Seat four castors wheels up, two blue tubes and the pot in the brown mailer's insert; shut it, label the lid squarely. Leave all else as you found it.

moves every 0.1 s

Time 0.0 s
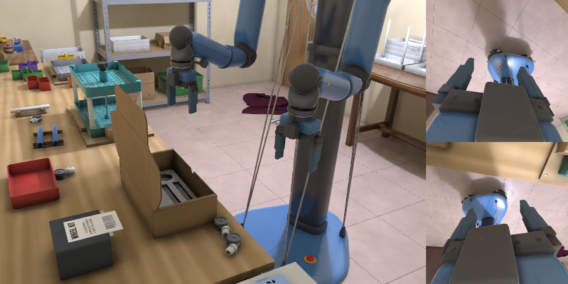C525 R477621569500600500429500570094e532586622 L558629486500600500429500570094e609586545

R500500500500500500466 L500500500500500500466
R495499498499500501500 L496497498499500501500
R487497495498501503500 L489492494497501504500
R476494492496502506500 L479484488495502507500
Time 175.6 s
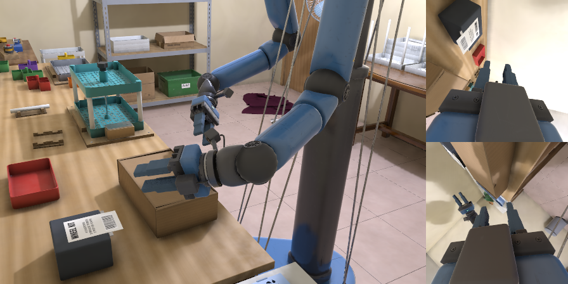C525 R495625517493544410550579535040e565566600 L465604421406527521469406485030e566572474

B510465488
B506481493
R505499495
hold
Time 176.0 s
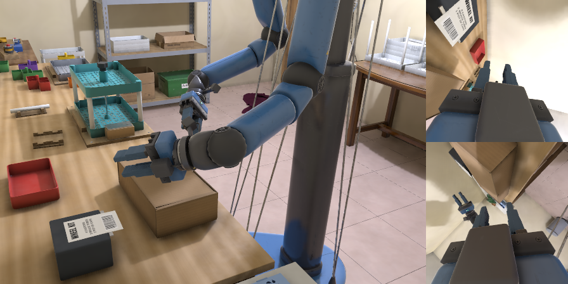C525 R487626529491543410552579533040e559566609 L454603435407528523468406487030e557572482

hold
hold
hold
hold
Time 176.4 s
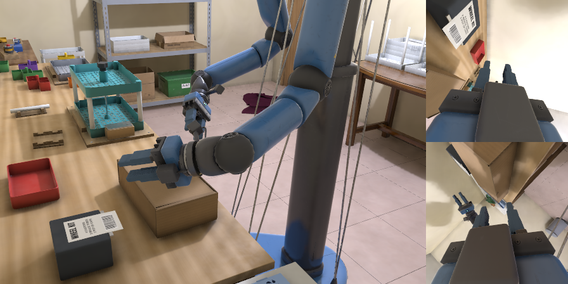C525 R488625526491543410551579533040e560566608 L456604432407528523469406486030e558572481

hold
hold
hold
B500500500
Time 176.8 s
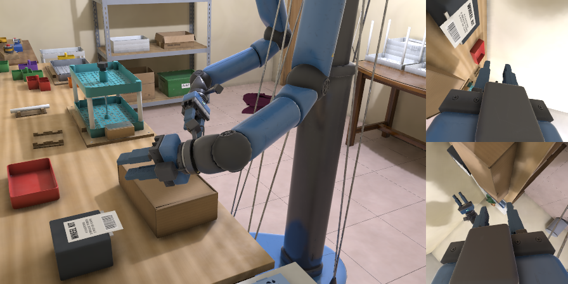C525 R488625527491543410551579533040e560566608 L456604433407528523469406486030e558572482

R500503500 L500503500
R499510502e500509500 L498509502e500509500
R499517502e500518500 L498517502e500518500
R500523500e500522500 L500523501e500522500
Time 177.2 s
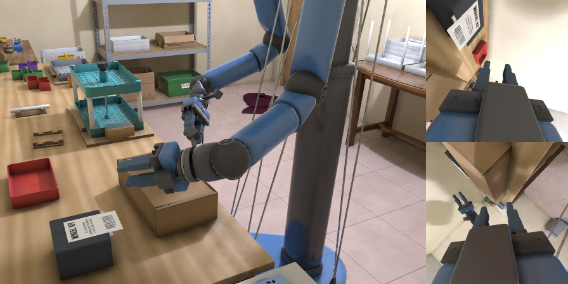C525 R487631528491543410551579533040e560570608 L455609434407528523468406486030e558575482

R500524499e498522499 L501524499e500521500
R501523499e499521499 L501523498e500521499
R501518500e501520500 L500518499e500521500
R500510501e503516501 L500509501e501517501
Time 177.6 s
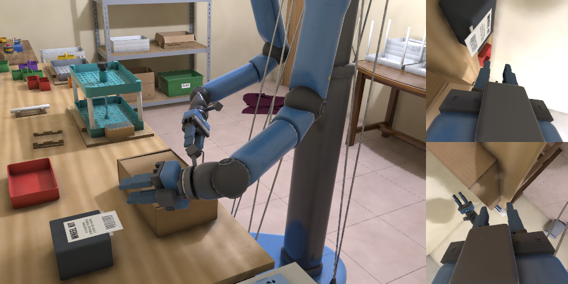C525 R488640528491543410551579533040e559580608 L455619433407528523469406486030e558585482

hold
R500499500
L500500500
hold
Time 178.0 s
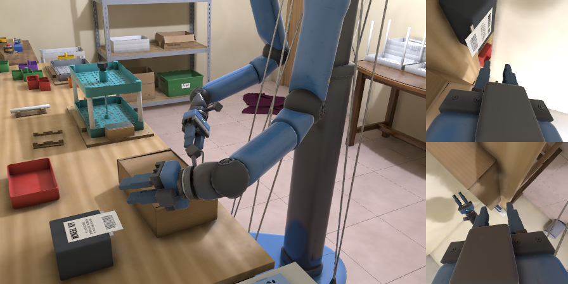C525 R488640528491543410551579533040e560581608 L455618433407528523469406486030e558587482

L500501499500500500496
L500506500
L501515501
L501525502500499500500
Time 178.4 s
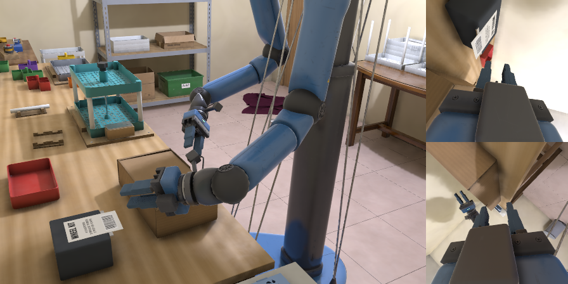C525 R488640528491543410551579533040e560581608 L455623433407528523469406486026e558586481

L501534503500498500500
L498533503
L492525503500499500500
L486515504
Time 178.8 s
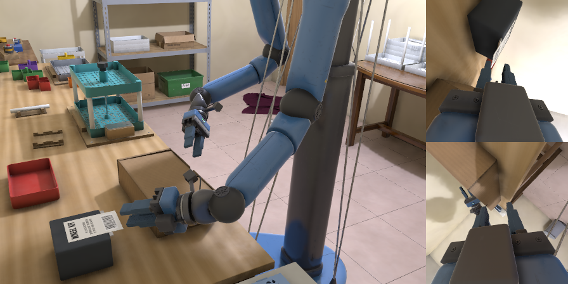C525 R488640528491543410551579533040e560581608 L453636435406527521469406486026e555586479

L484509505
L485505503
L487503503
L492502502
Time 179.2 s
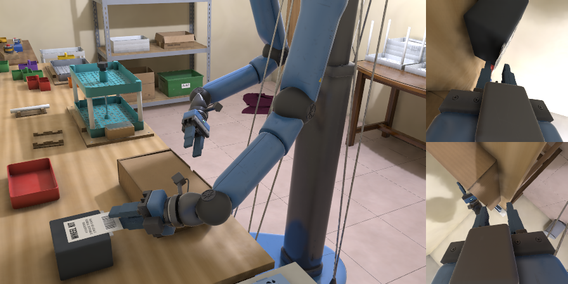C525 R488640528491543410551579533040e560581608 L447638436406528521469406486026e550584476

L497501501
hold
hold
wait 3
L501500499
